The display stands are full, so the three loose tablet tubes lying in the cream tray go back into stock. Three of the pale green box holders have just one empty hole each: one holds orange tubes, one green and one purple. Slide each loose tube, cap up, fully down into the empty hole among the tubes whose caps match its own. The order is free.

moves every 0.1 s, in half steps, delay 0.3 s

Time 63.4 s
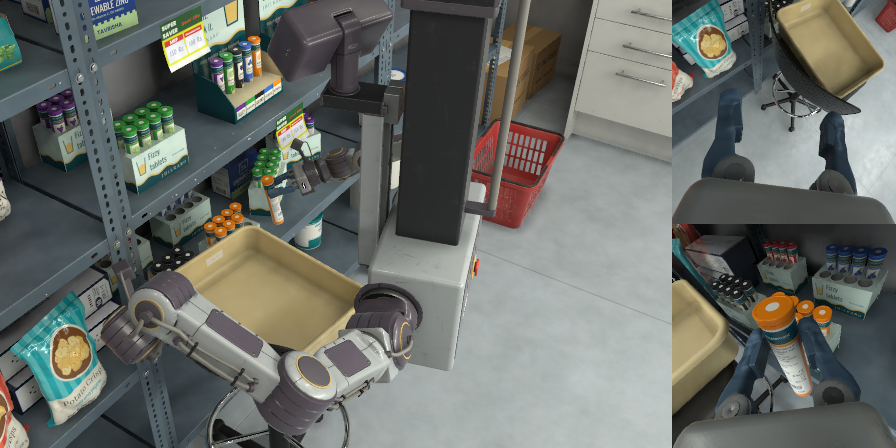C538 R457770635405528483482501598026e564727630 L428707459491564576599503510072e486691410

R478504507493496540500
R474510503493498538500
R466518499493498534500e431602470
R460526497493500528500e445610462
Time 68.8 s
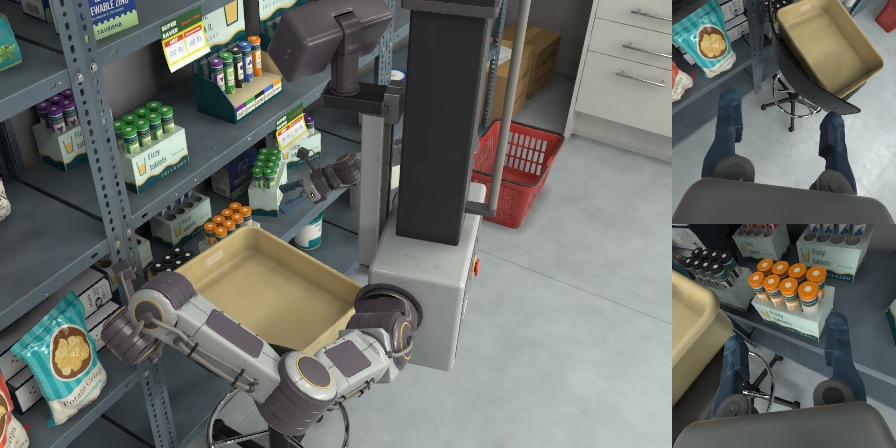C538 R467772630413550497497501600072e573729627 L428707459491564576599503510072e486691410

hold
hold
hold
hold
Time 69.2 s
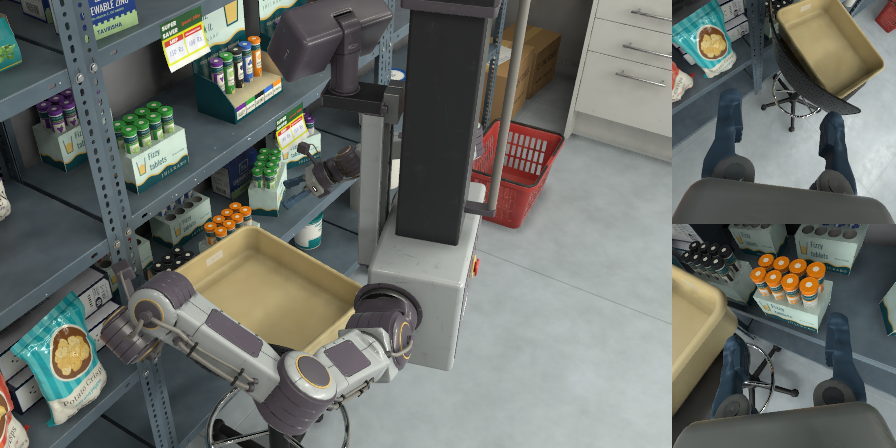C538 R468771630415553498498500600072e574729626 L428707459491564576599503510072e486691410

hold
hold
hold
hold
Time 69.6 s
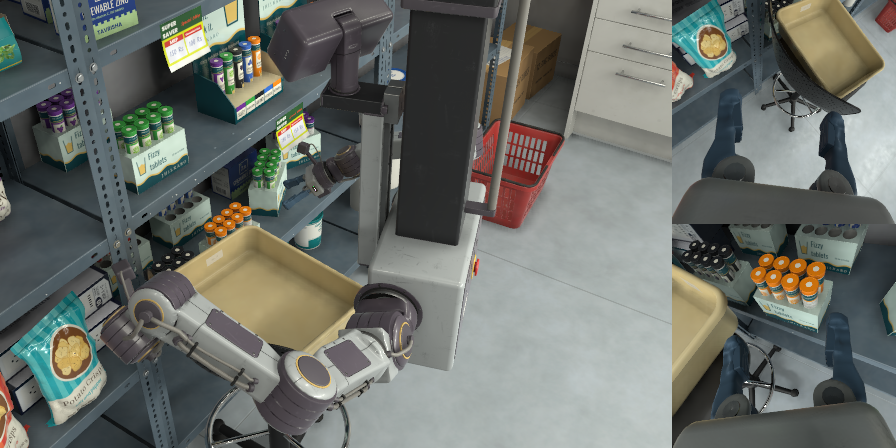C538 R468771630415553498498500600072e574729626 L428707459491564576599503510072e486691410

hold
hold
hold
hold
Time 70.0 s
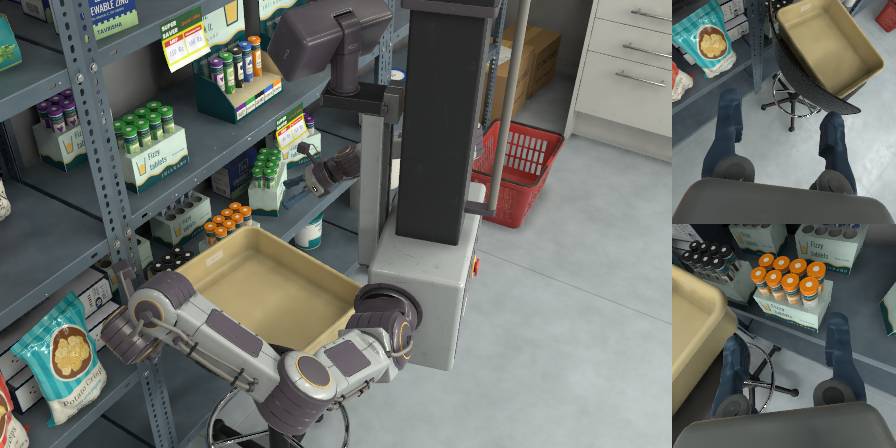C538 R468771630415553498498500600072e574729626 L428707459491564576599503510072e486691410

done
